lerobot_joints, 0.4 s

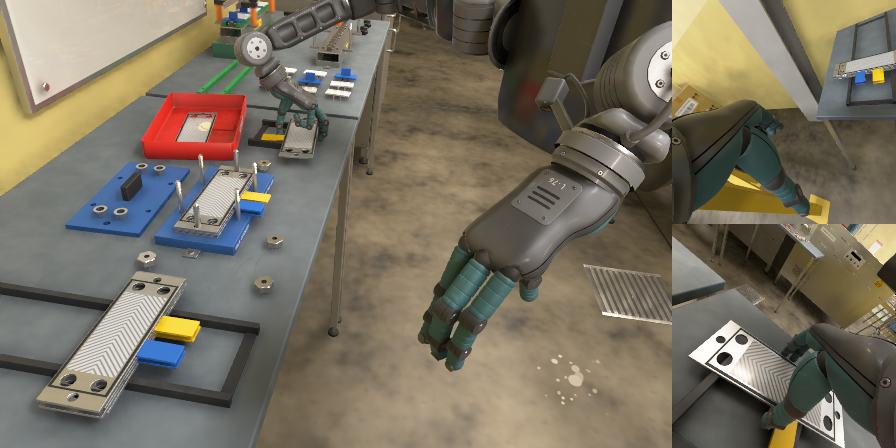R joints 78 102 -98 100 109 -102 -149, 238 -564 24, 0 1 -100, -83 56 0, 84, tips 15 -3 124, 24 97 125, 6 97 126, -10 40 66. L joints 59 57 -40 126 58 -98 52, 496 235 229, 0 0 -100, -100 0 0, 96, tips 15 12 123, 21 -106 124, 4 -106 125, -12 -107 122. Torso joints 262. Base. Camera 792 433 533, -46 -69 -56, -85 53 5
{"right_j1.pos": 77.6, "right_j2.pos": 101.8, "right_j3.pos": -97.7, "right_j4.pos": 100.2, "right_j5.pos": 108.7, "right_j6.pos": -101.7, "right_j7.pos": -149.3, "right_grip.pos": 88, "right_thumb_x.pos": 14.7, "right_thumb_y.pos": -2.5, "right_thumb_z.pos": 124.2, "right_index_x.pos": 24.2, "right_index_y.pos": 96.7, "right_index_z.pos": 125.3, "right_middle_x.pos": 6.4, "right_middle_y.pos": 96.8, "right_middle_z.pos": 125.6, "right_ring_x.pos": -9.9, "right_ring_y.pos": 40.4, "right_ring_z.pos": 66.0, "left_j1.pos": 59.3, "left_j2.pos": 56.5, "left_j3.pos": -39.8, "left_j4.pos": 125.9, "left_j5.pos": 57.5, "left_j6.pos": -97.7, "left_j7.pos": 51.5, "left_grip.pos": 100, "left_thumb_x.pos": 15.1, "left_thumb_y.pos": 12.0, "left_thumb_z.pos": 123.1, "left_index_x.pos": 21.1, "left_index_y.pos": -105.7, "left_index_z.pos": 124.2, "left_middle_x.pos": 4.0, "left_middle_y.pos": -106.2, "left_middle_z.pos": 125.3, "left_ring_x.pos": -12.5, "left_ring_y.pos": -106.9, "left_ring_z.pos": 121.5, "t1.pos": 262.0, "forward.pos": 0.0, "left.pos": 0.0, "turn_left.pos": 0.0}

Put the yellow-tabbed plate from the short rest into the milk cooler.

{"right_j1.pos": 77.6, "right_j2.pos": 101.6, "right_j3.pos": -97.8, "right_j4.pos": 100.3, "right_j5.pos": 108.7, "right_j6.pos": -101.5, "right_j7.pos": -149.0, "right_grip.pos": 77, "right_thumb_x.pos": 14.7, "right_thumb_y.pos": 3.5, "right_thumb_z.pos": 124.2, "right_index_x.pos": 23.2, "right_index_y.pos": 91.7, "right_index_z.pos": 125.3, "right_middle_x.pos": 6.4, "right_middle_y.pos": 92.8, "right_middle_z.pos": 125.6, "right_ring_x.pos": -9.9, "right_ring_y.pos": 40.4, "right_ring_z.pos": 66.1, "left_j1.pos": 59.3, "left_j2.pos": 56.5, "left_j3.pos": -39.8, "left_j4.pos": 125.9, "left_j5.pos": 57.5, "left_j6.pos": -97.7, "left_j7.pos": 51.5, "left_grip.pos": 100, "left_thumb_x.pos": 15.1, "left_thumb_y.pos": 12.0, "left_thumb_z.pos": 123.1, "left_index_x.pos": 21.1, "left_index_y.pos": -105.7, "left_index_z.pos": 124.2, "left_middle_x.pos": 4.0, "left_middle_y.pos": -106.2, "left_middle_z.pos": 125.3, "left_ring_x.pos": -12.5, "left_ring_y.pos": -106.9, "left_ring_z.pos": 121.5, "t1.pos": 262.1, "forward.pos": 0.0, "left.pos": 0.0, "turn_left.pos": 0.0}
